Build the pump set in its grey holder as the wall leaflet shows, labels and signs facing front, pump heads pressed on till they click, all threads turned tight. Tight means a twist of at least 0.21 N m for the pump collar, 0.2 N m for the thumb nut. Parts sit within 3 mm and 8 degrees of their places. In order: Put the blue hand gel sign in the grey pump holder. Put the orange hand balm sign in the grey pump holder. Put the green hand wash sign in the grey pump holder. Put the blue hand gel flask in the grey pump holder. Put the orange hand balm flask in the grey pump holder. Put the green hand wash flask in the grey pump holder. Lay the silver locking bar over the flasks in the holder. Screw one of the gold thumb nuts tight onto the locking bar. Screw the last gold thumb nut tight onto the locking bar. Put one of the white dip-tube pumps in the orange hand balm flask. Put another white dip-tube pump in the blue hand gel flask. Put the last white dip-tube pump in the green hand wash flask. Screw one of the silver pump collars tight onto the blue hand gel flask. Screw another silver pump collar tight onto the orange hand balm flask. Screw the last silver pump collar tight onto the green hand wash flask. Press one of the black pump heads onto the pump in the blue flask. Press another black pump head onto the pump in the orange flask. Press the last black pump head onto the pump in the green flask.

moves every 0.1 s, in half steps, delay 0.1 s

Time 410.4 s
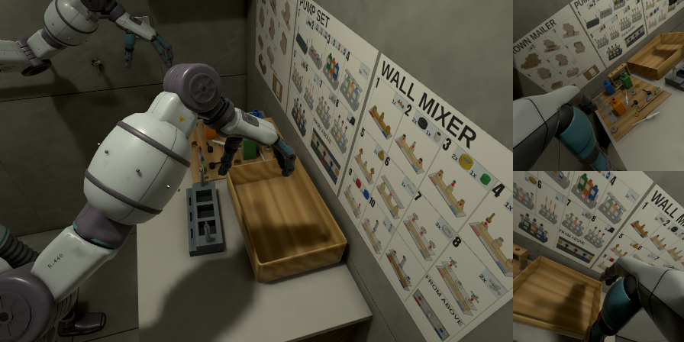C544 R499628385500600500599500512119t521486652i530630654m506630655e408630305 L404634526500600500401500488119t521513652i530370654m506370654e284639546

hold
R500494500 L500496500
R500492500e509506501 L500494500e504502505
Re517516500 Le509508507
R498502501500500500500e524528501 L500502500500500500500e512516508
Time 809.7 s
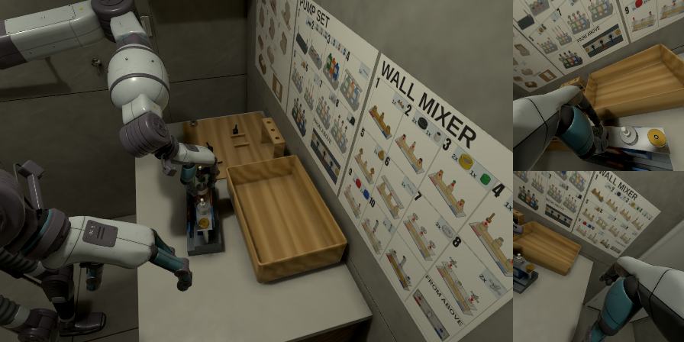C544 R452626315501600501599499512119t521486652i530630654m506630654e366636237 L463669406499600501411499454015t522465653i523414655m509445593e398582498

L501500502495610498500t500491498i501510498m500501496
L501496504495604498500t500489498i502510498e441500584
L501496504495592498500t500489498i502510498m500500496
L503496503495580498500m500500496e465494542
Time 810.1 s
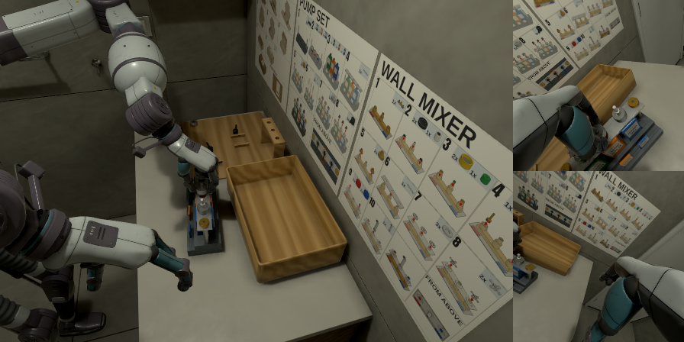C544 R452626315501600501599499512119t521486652i530630654m506630654e366636237 L462669406499600502403499526013t523464653i523417654m509446588e388581513

L504498500496572500500t499489497i501509498m500500496
L506496500496568500500m500500496
L506496500496562500500m500500496e491498510
L507494501496558500500
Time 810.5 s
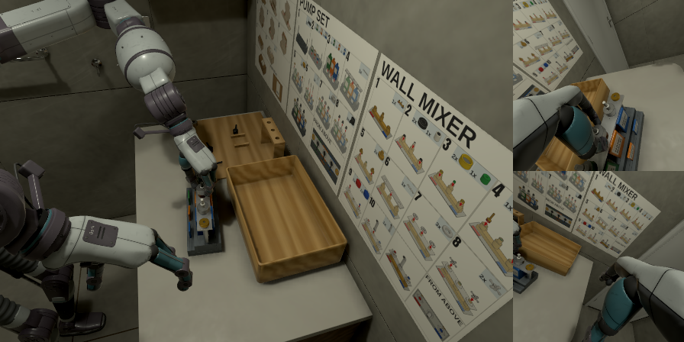C544 R452626315501600501599499512119t521486652i530630654m506630654e366636237 L462669406499600502423498564013t523465653i523418654m509446584e385580516

L507494501496558500500m500500496
L506494500497538499500t499493499i500504499m500500499
L506496500497494499500t499499500i500501500m500500501e497504503
L504496499500460500500t499500500i500499500m500500503e496488501
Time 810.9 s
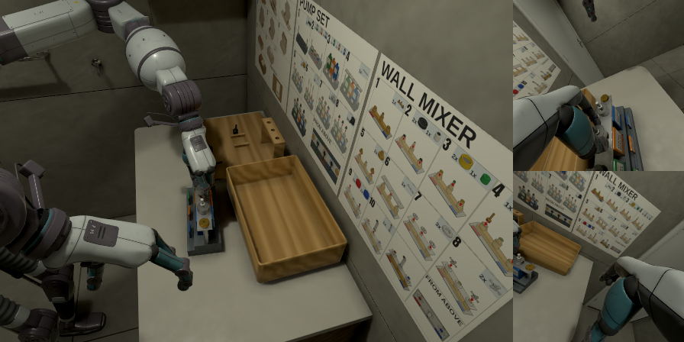C544 R452626315501600501599499512119t521486652i530630654m506630654e366636237 L462669406500600501443499582015t525467654i523418654m509446581e384584518

L502498499501446502500t499500499m500500502e496508506
L500502500501440502500i500498500e499546509
L501502502500430500500t500500499i500498500e501578508
L501502504502424499500t500502500i500497500e509576496
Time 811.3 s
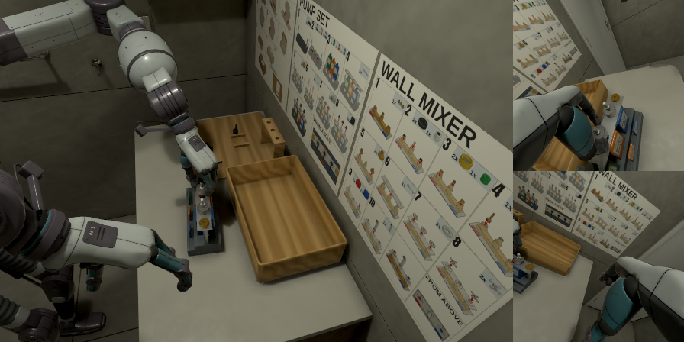C544 R452626314501600501599499512119t521486652i530630654m506630654e366636237 L462669406498600500418498557016t524468653i523416654m509446583e384587518

L501500502504416499500
L499500498504406499500i500499500
L499502496504396499500t499502500m500500503e554510431
L499502496504390500500m500500506
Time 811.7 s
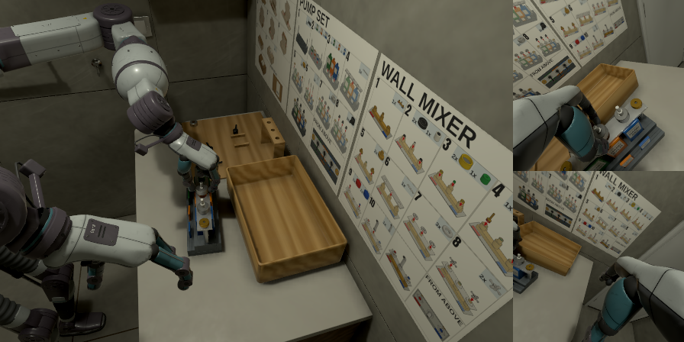C544 R452626315501600501599499512119t521486652i530630654m506630654e366636237 L463669406499600498401499488019t523470653i523414654m509446583e391598511

L499500498505386502500t498497500i499501500m500500510e565510398
L499500498505386502500t499495500i500503500e564508390
L499500496507386501500e560468385
L498502494508386503500t499496500i500504500e555430381
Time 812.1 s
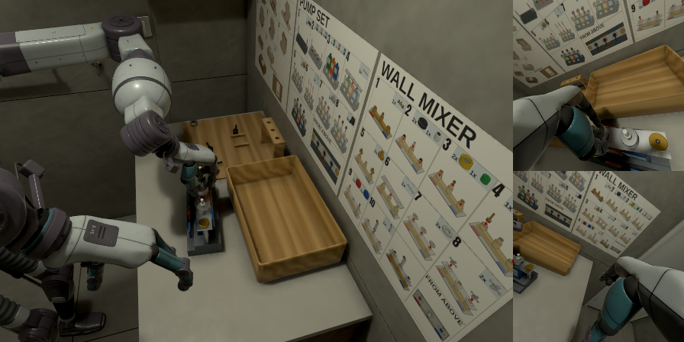C544 R452626315501600501599499512119t521486652i530630654m506630654e366636237 L462670406500600497440497420016t522467653i523415655m509446593e402599492

L500492496507418501500t500499500i500501500e535406406
L499496498504500500500t500495499i500505499m500500498e504424477
L499496503503574501500t501491498i501509498m500501496e477448544
L499498507500610500500t501490497i501511497
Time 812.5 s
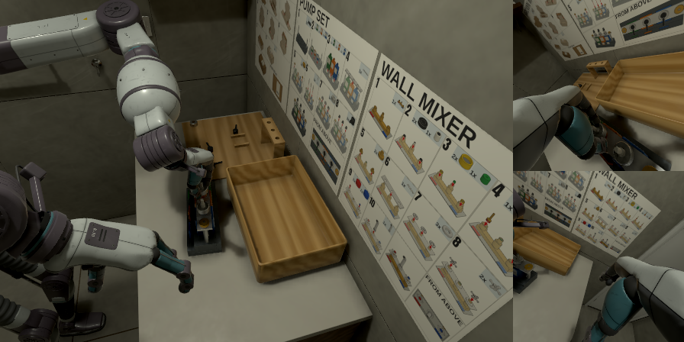C544 R453626314501600501599499512119t521486652i530630654m506630654e366636237 L463669405500600499456500410014t521465653i523415655m509446592e406586482

L498498505497616499500t501490497i502512497m500500496
L501498502497616499500m500500496
L503498501497614499500m500500496e438496603
L502496499495608498500t499490498m500500496
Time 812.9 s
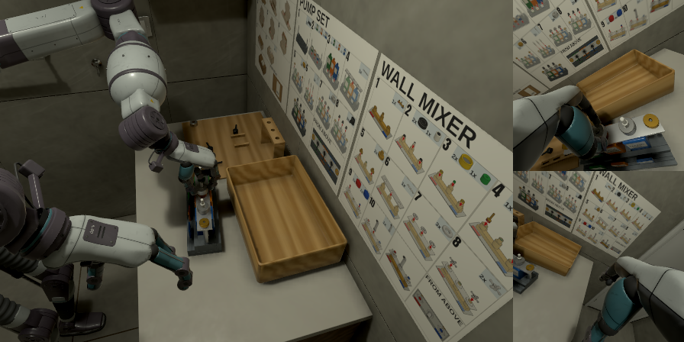C544 R452626315501600501599499512119t521486652i530630654m506630654e366636237 L463669406499600502402499479012t522465653i523417654m509446586e395582504

L501494502495600498500t499489498m500500496e444498576
L501494502495588498500
L503494501496578500500m500500496e468490539
L504496499494572500500
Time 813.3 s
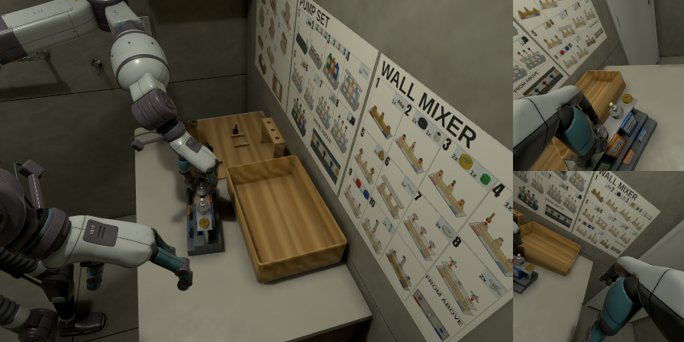C544 R452626315501600501599499512119t521486652i530630654m506630654e366636237 L462669406499600502409498542012t522465653i523417654m509446582e386581515

L504494499496566500500e485492517
L504494500495562498500i501510498m500498498
L506494500495558498500
L506494498496556500500t500489497i501508498
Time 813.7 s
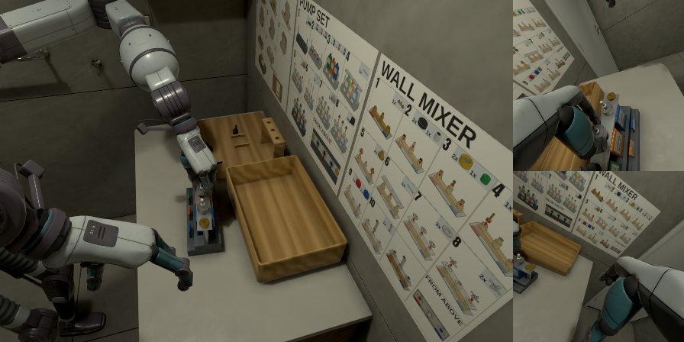C544 R452626315501600501599499512119t521486652i530630654m506630654e366636237 L462670406500600501436499577014t522465653i523418654m509445579e384582517

L506494498497526499500t500495499i501504499m500501500
L504494499498482501500t499500500i500499500m500502501
L502496499499452503500e494488502
L499498498501444502500t499500500i499498500e495522509
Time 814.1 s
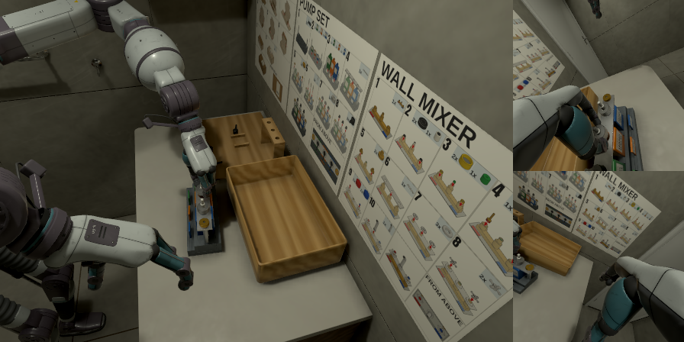C544 R452626315501600501599499512119t521486652i530630654m506630654e366636237 L463669406499600501434499575016t521468654i523418654m509446579e384583518

L497504499501436502500e499560509
L501504502502428499500t501500500i500497500e504584505
L501502504502422499500t501501499e513570490
L501500502504412499500i500498500
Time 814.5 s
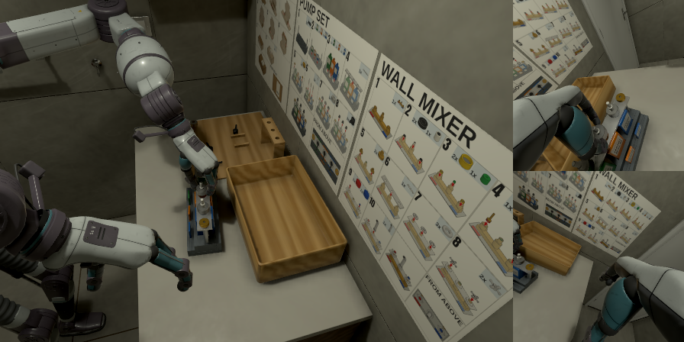C544 R452626315501600501599499512119t521486652i530630654m506630654e366636237 L463669406498600500406499535017t521468654i523415654m509446580e385596518

L499500498504402499500i500500499
L499500496504394500500t500502500i500501500m500500503e557508423
L499502496504390500500t500501500i500498500m500500508
L499500498507386501500t500497500i500501501m499499513e566514396
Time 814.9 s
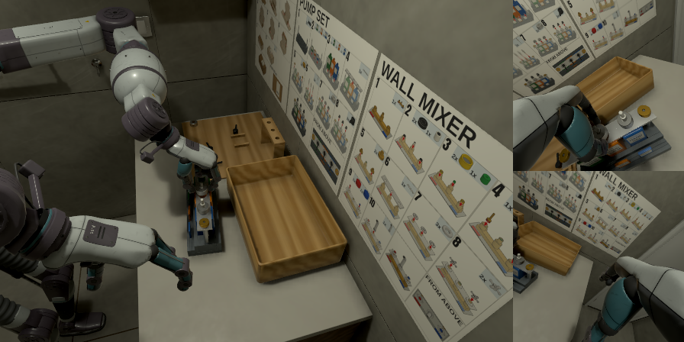C544 R452626315501600501599499512119t521486652i530630654m506630654e366636237 L463669406499600498404498473019t522470653i523415654m509446581e392599510

L499504498505384502500t500496500i500503500e564502390
L499500496505384502500t500496500i500503500e559456384
L499498496506386504500t500496500i500504500e550416383
L499494496507414501500t500499500i500502500e534422407
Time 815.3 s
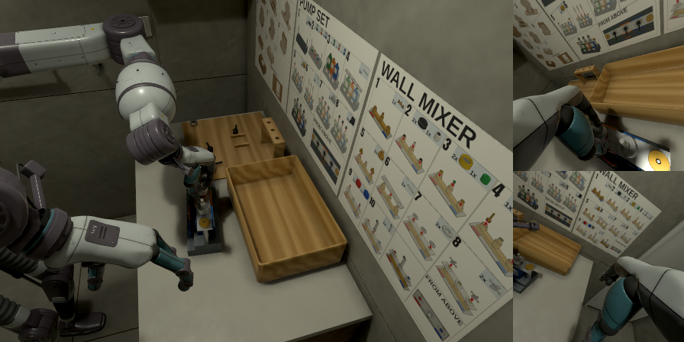C544 R452626315501600501599499512119t521486652i530630654m506630654e366636237 L463669406500600497462498407015t521466653i523416655m508446593e406593485

L499496498505456502500t501495499i501506499m500500497
L498498501t501491497i501511497m501501496
Lt501491498
Lt500490498i501512497m500500496
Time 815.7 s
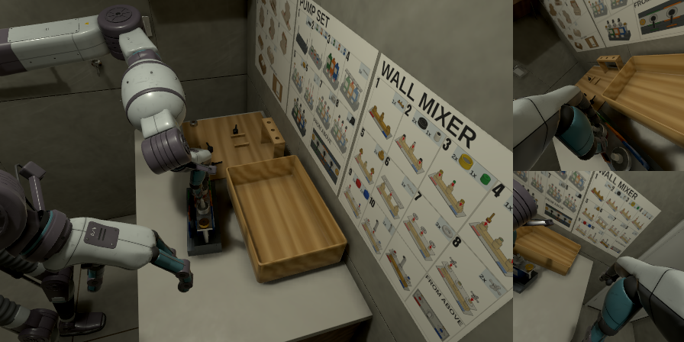C544 R452626315501600501599499512119t521486652i530630654m506630654e366636237 L463669406500600499481499402013t522465653i523417654m509446589e408588479

L498498501500528500500m500500496e493482516
L498498501500572500500m500500496
L496498501500604500500m500500496e465462574
L497498503497614499500m500500496
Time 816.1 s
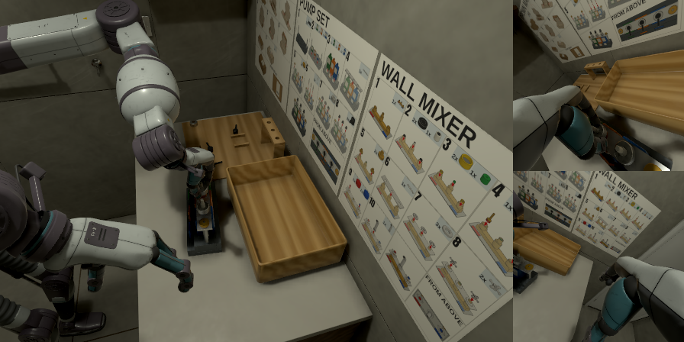C544 R452626314501600501599499512119t521486652i530630654m506630654e366636237 L463669405499600500451500413013t522464653i523417654m509446585e406586483

L499498503497616499500e447474599
L499500503497616499500m500500496e440484604
L500498500497614497500e438492598
L500496500495610498500
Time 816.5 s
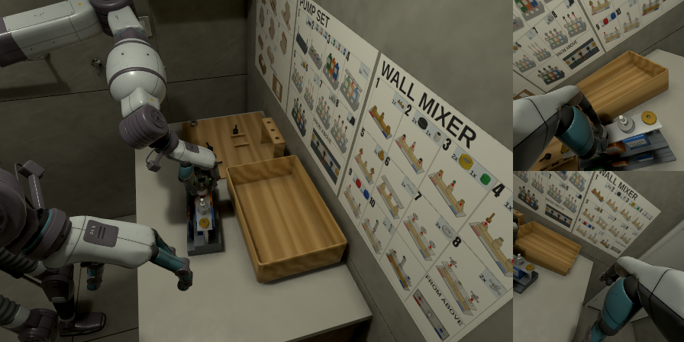C544 R452626315501600501599499512119t521486652i530630654m506630654e366636237 L463669406499600502401499485013t522465653i523417654m509446580e394580504

L501496502495600498500m500498499e447498573
L503496501493584499500e460476546
L502496499496574500500
L504494499496568500500e481482518
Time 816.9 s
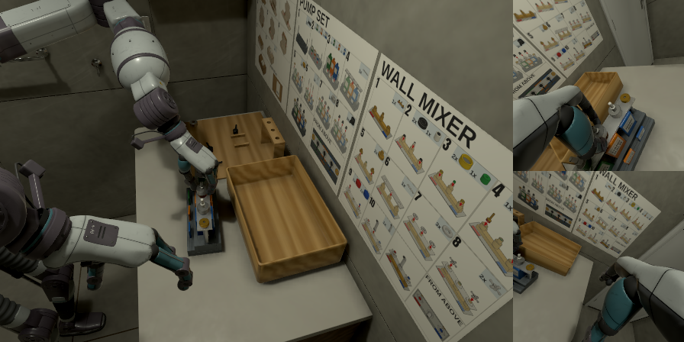C544 R452626315501600501599499512119t521486652i530630654m506630654e366636237 L462670406499600502408499540014t522465653i523417654m509444579e387578513

L504496499496562500500
L504494500495556498500
L504494500495554498500
L504494500497552499500t500490497i501508498
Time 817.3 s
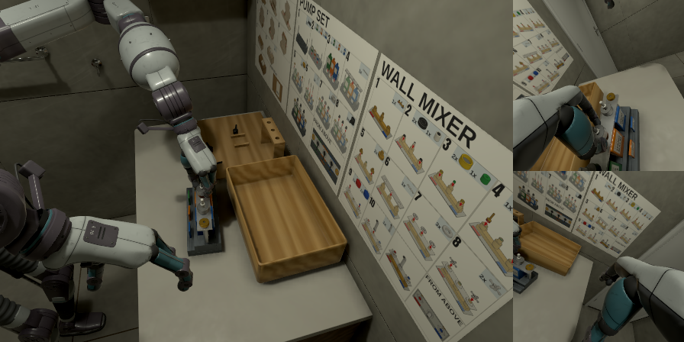C544 R452626315501600501599499512119t521486652i530630654m506630654e366636237 L462670406500600501433499574014t522466653i523418654m509444579e385576515

L506494498497524499500t500495499i501504499
L506496498498484501500t499500500i500499500
L501496497498456501500t499500500e497476497
L499498498500446500500t499500500e497504503
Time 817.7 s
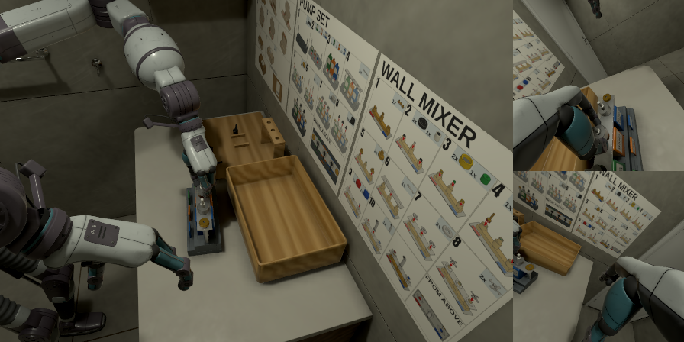C544 R452626315501600501599499512119t521486652i530630654m506630654e366636237 L463669406499600501438499578017t523468654i523418654m509444579e385580516

L497502499501442502500i500499500e498544512
L498504501503434501500t500501500i500498500e504578509
L501502502502426499500i499497500e510594503
L501502502504416499500e521582483
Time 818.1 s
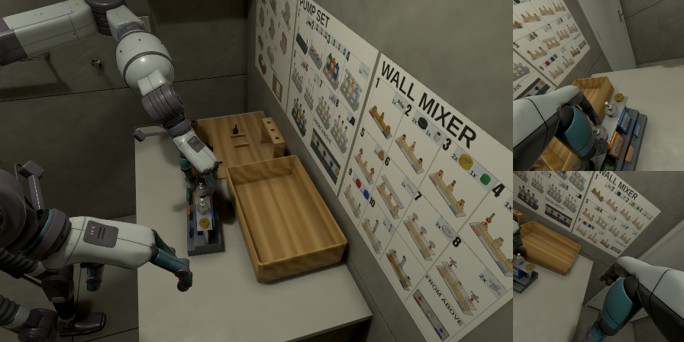C544 R452626315501600501599499512119t521486652i530630654m506630654e366636237 L462669406498600500411498545018t522469654i523416654m509444579e385586518

L498504501504406499500i500499500
L499498498504398499500t500502500m500501504e550518432
L499502496504392500500m500500507
L499502498505388502500t500495499i500501500m500501513e566514400
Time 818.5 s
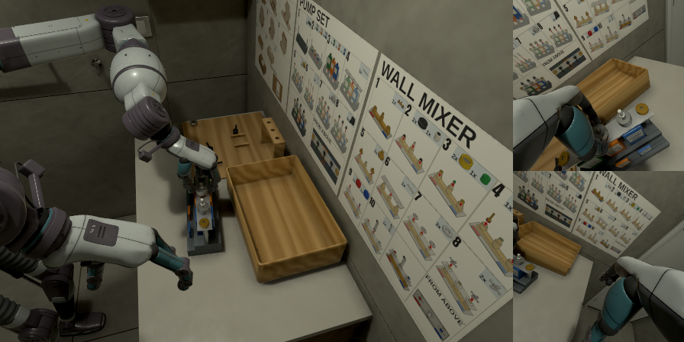C544 R452626315501600501599499512119t521486652i530630654m506630654e366636237 L463669406499600498405499469021t522470654i523414654m509445583e394599507

L499502498505386502500t500493500i500503501e564512392
L499500498506384504500t500494500e560472385
L499498496506384504500t500501500i500501500e554426381
L499494496507418501500t500497499i500504499e535406406
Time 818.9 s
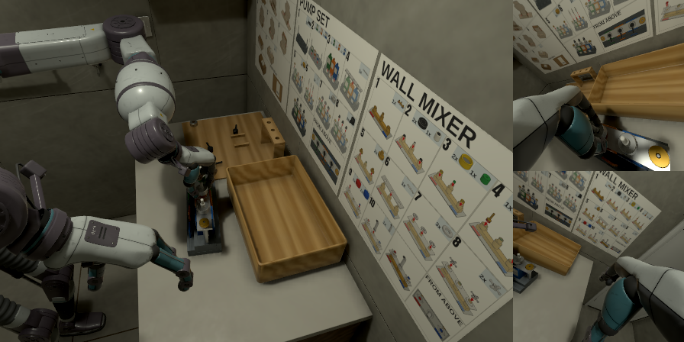C544 R452626315501600501599499512119t521486652i530630654m506630654e366636237 L463669406500600497457497410015t521466654i523416655m509445592e405594486

L497498499506502500500t501493498i501508498m500500496e505426474
L499496503503576501500t501489497i501512497e476446542
L496498506500610500500i502512497
L498498505498616501500t500489498i502512497m500500496
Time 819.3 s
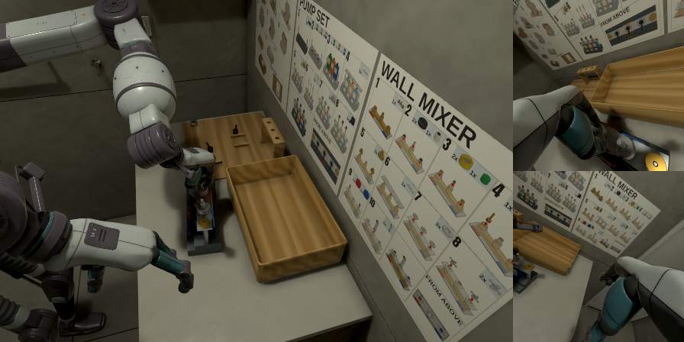C544 R452626314501600501599499512119t521486652i530630654m506630654e366636237 L463670406500600500432500427013t522464653i523417655m509445589e403582489

L499498503497616499500m500500496
L500496500497614499500m500500496e439502605
L500496500495612498500t500489497m500500496e439500594
L501496502495606498500
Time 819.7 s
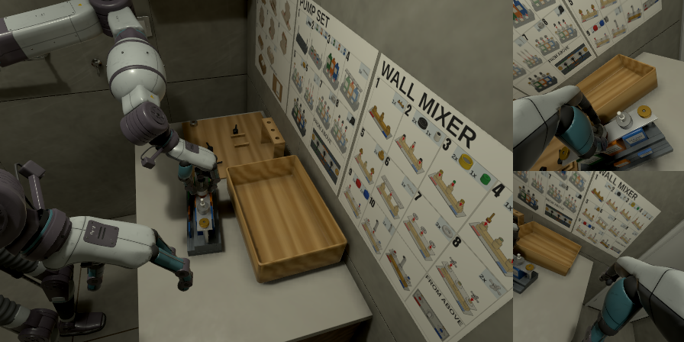C544 R452626315501600501599499512119t521486652i530630654m506630654e366636237 L462670406499600502400499498013t522464653i523417655m509445584e392582508

L501494502495592498500m500500496e455498559
L503494501495578498500
L504494499496570500500m500499497e477486524
L504494499496566500500
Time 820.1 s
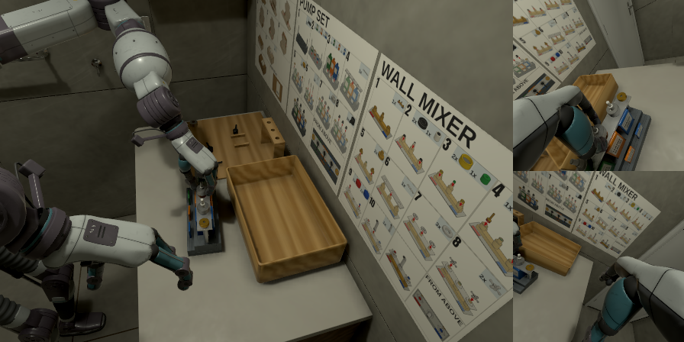C544 R452626315501600501599499512119t521486652i530630654m506630654e366636237 L462670406499600502415498553013t522465653i523417655m509445580e385580516

L506494498496560500500
L504494500495558498500
L506492498497556497500t499489497i501509498
L504494499497526499500t499495499i500504499
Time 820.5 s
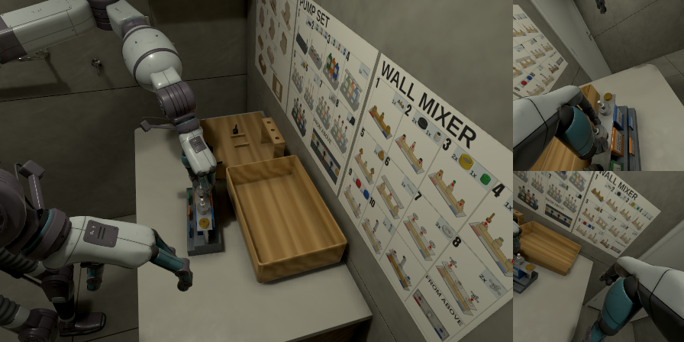C544 R452626315501600501599499512119t521486652i530630654m506630654e366636237 L462670406500600501444499583014t523466653i523419654m509444579e385584517

L504494499498482501500t499500500i500499500
L502496499498454501500e496486501
L500496500500446500500t500499500i500498500e495516509
L498502501501440502500t500499499e498558512
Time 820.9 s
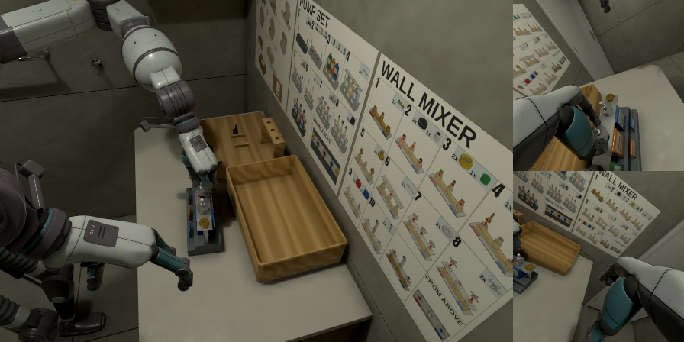C544 R452626314501600501599499512119t521486652i530630654m506630654e366636237 L462669406499600500427499568017t522468654i523417654m509444579e384584518

L501502502503430501500t501501499i500497500e504582505
L501504502502422499500t501502500e513574490
L500502500504414499500
L497500499504404500500t500501500
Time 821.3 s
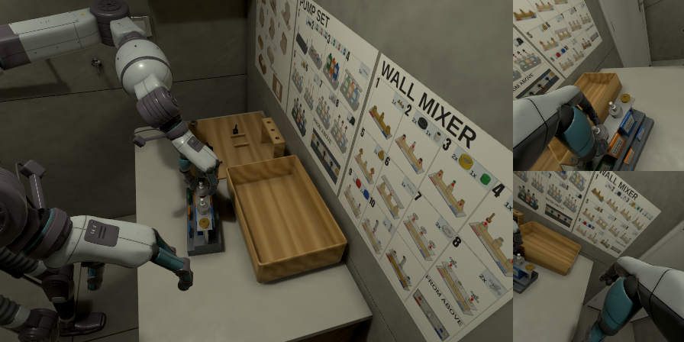C544 R452626315501600501599499512119t521486652i530630654m506630654e366636237 L463669406499600499402499521020t523470653i523414654m509444579e386597517

L497502497504396500500t499501500m500501503e556510426
L499502496504390500500i499499500m500502508
L499502498507386501500t499496500i500502500m499501513e565514398
L497502499507386501500t499495500i500504500e562506391
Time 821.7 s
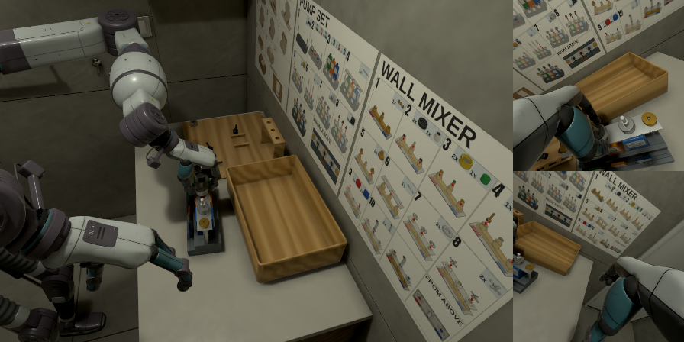C544 R452626315501600501599499512119t521486652i530630654m506630654e366636237 L463669406500600497415498447019t522470653i523414655m509446587e397600501

L497500497506386504500e558462386
L498500494506386504500t500499500i500501500m500500502e552422382
L499496496t501497499i500503499e530410419
L499496498504520500500t502492498i501507498m500500496e498430490
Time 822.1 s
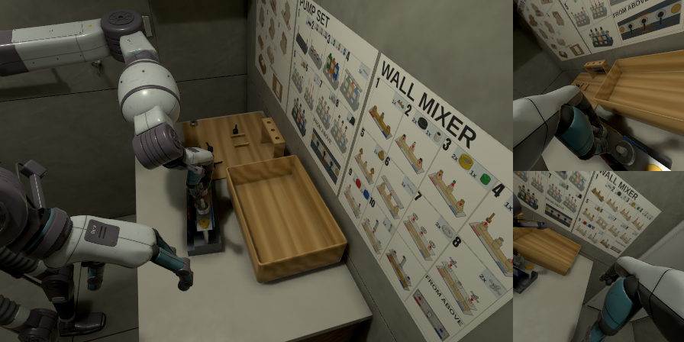C544 R452626314501600501599499512119t521486652i530630654m506630654e366636237 L463670405501600498470499405015t521466653i523415655m508446593e407589481

L497498503503586501500t501489497i501512497m500501496
L496498506500612500500t500492498i501510498m500500496
L498498505498616501500t500491498i501510498m500500496
L499496503497616499500e440494608
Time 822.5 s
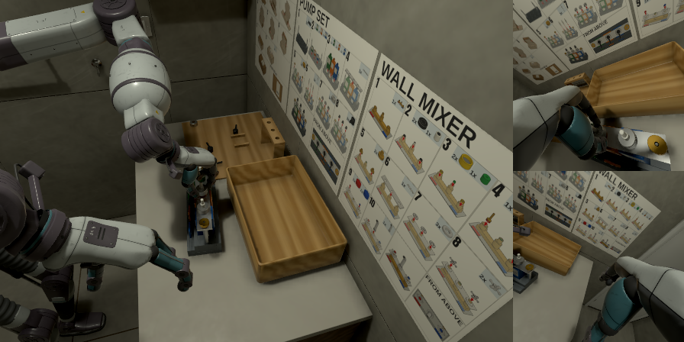C544 R452626315501600501599499512119t521486652i530630654m506630654e366636237 L463670406499600500416499445013t523464653i523417654m508446588e400583495

L501498502497614499500t499491498m500500496e438496603
L500496500495610498500m500500496e438498592
L501496502495602498500
L501494502495588498500m500500496e457496554
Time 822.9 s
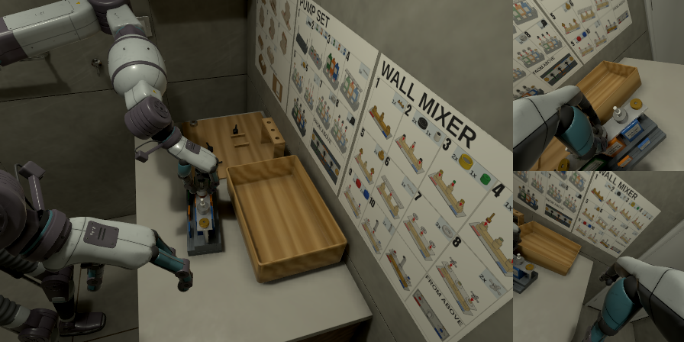C544 R452626315501600501599499512119t521486652i530630654m506630654e366636237 L462670406499600502402499519013t522465653i523418654m508446583e389582512

L503496501496576500500t500489498i502510498
L504494500496570500500m500499497e479488523
L504496500496566500500
L504494500496560500500
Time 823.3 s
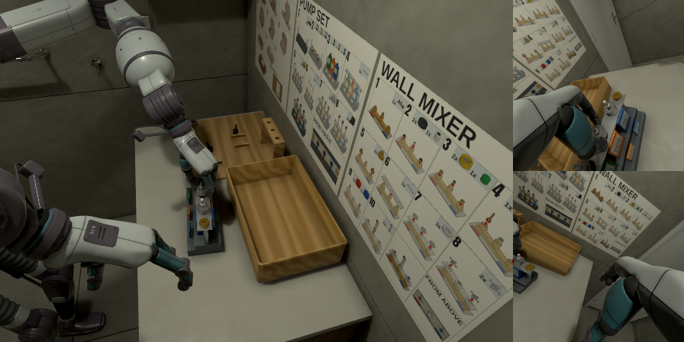C544 R452626315501600501599499512119t521486652i530630654m506630654e366636237 L462670406499600502424498564014t522466653i524419655m508445579e385580516

L506494500496556500500
L506494498496552500500t499490497i500507498
L504496499497518499500t499496499i500502499
L504496500498476501500t499499500i500499500
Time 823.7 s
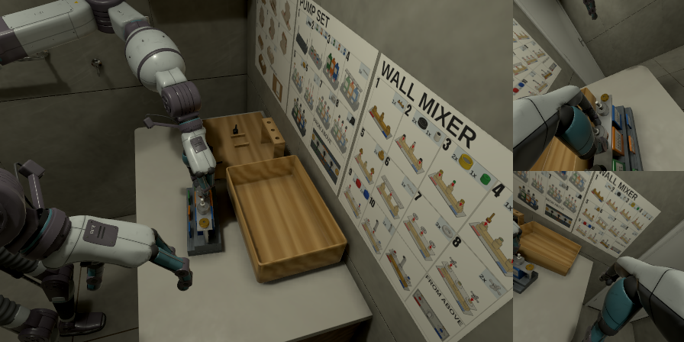C544 R452626315501600501599499512119t521486652i530630654m506630654e366636237 L462670406499600501446499584015t523467653i523419654m508445579e385585517

L502496499500450500500t499500500e495490504
L500500500500444500500i500499500e497526508
L498504501501438502500t500500499i500498500e498564512
L501502502502428499500t501502500i500497500e505584502
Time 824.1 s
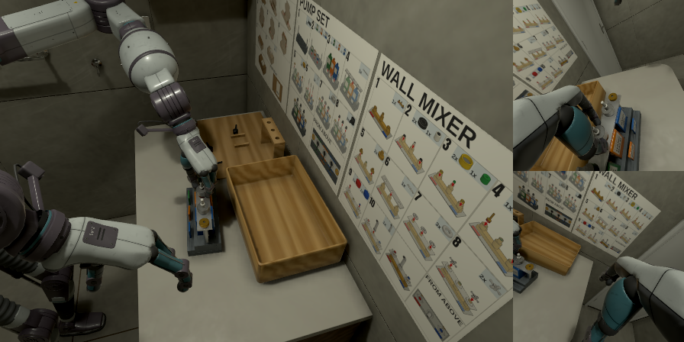C544 R452626314501600501599499512119t521486652i530630654m506630654e366636237 L462670406499600500418499558017t522468654i524417655m508445579e384588519

L501502502502420499500t501503500i500496500
L500502500504412499500i500498500
L499498498504404500500t500502500m500501504
L496502495504394500500t499501500i499500500m500501508
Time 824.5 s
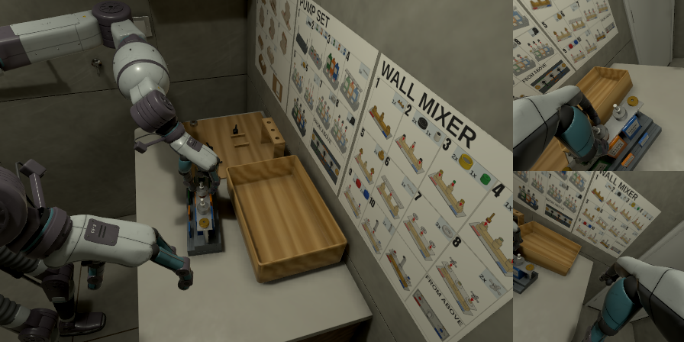C544 R452626315501600501599499512119t521486652i530630654m506630654e366636237 L463670406499600499400499500021t522471654i524414655m508445580e389597513

L497502497504388500500t499498500i499499500m500501513e564514407
L499504498505386502500t499494500i499503500
L499502498506386504500i500504500e561498389
L497502497506386504500t500494500e557452384
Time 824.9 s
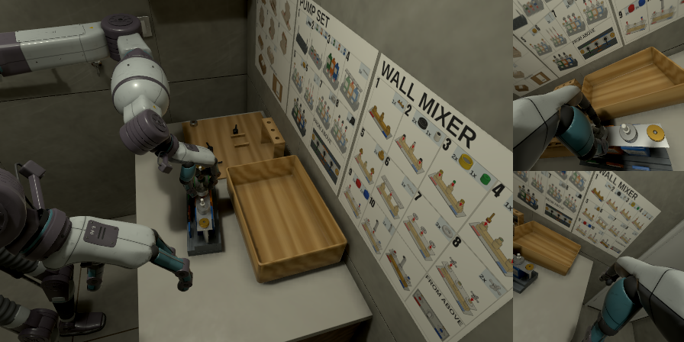C544 R452626315501600501599499512119t521486652i530630654m506630654e366636237 L463670406500600497424498435017t521468654i523414655m508446592e398600500

L497496497508386503500t500499500i500499500e550412383
L497496497508416503500t501496499i501504499m500500499e533428411
L499496498505460502500t502492497i501509498m500500496
Lt502489497i502513497
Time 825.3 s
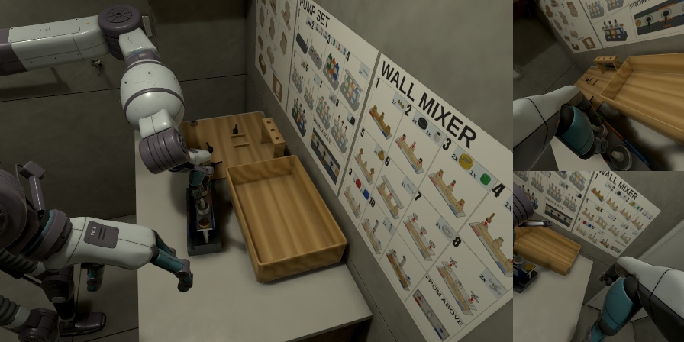C544 R452626314501600501599499512119t521486652i530630654m506630654e366636237 L463670405501600499481499402013t521464653i523415655m509446591e408588479

Lt501492498m500500496
Lt501495499i501507499m500500496
Lt501497499i500504499m500500496
L499498496m500500496
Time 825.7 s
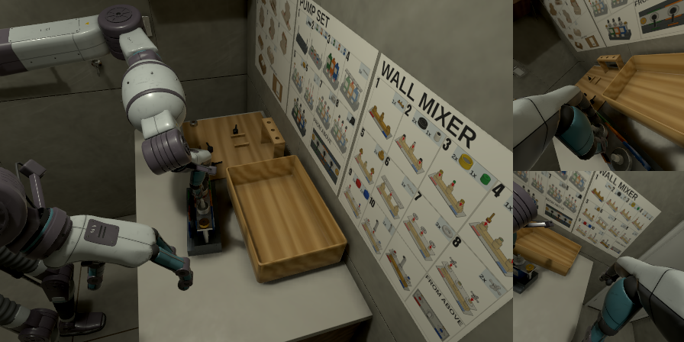C544 R452626315501600501599499512119t521486652i530630654m506630654e366636237 L462670406500600500481500402014t522465653i524416655m509446586e408588478

Lm500500496
Li500506499m500499497
Lm500499498
L497496499
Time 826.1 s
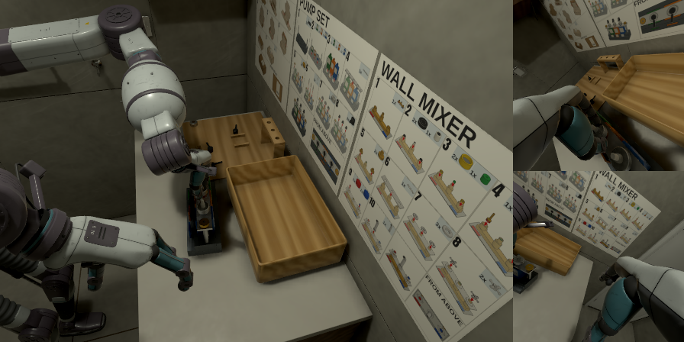C544 R452626315501600501599499512119t521486652i530630654m506630654e366636237 L462670406500600500481500402014t522465653i523416655m509445582e408588478

hold
L499498498500514500500t501495499i501507498
L500498500498554501500t500494499i501509498m500500499e485472532
L498496501497592499500t500493499i501510498m500500498
L497494503499612498500t500491499i501510498e459462586
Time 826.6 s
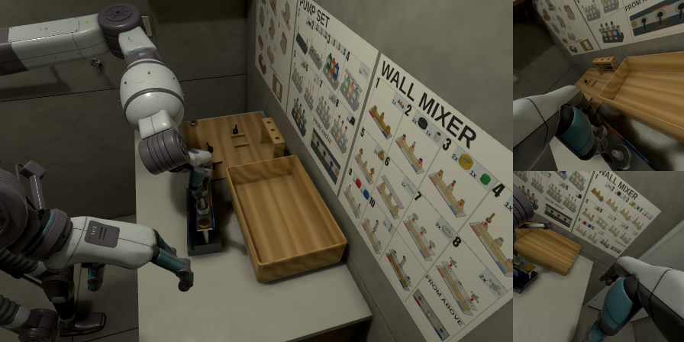C544 R452626314501600501599499512119t521486652i530630654m506630654e366636237 L463670405499600500458499409014t522465653i523416654m509445581e405584484

L497498503497616499500t500490498i502511498m500499498e451474597
L499496503497616499500e442480603
L500498500495614498500t500489497i502512497e438490603
L500496500495610498500
